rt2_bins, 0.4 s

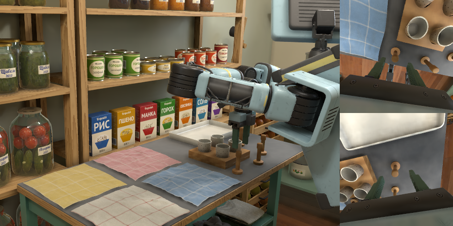R 492 -160 117, 0 1 -100, 2 -100 -1, 68. L 325 120 118, 1 0 -100, 1 -100 0, 59. Base. Camera -389 1320 575, 64 -73 -25, -74 -67 3

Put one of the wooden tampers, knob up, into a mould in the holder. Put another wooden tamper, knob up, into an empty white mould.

0 126 130 113 128 128 128 108 129 131 111 128 128 128 131 128 128 128
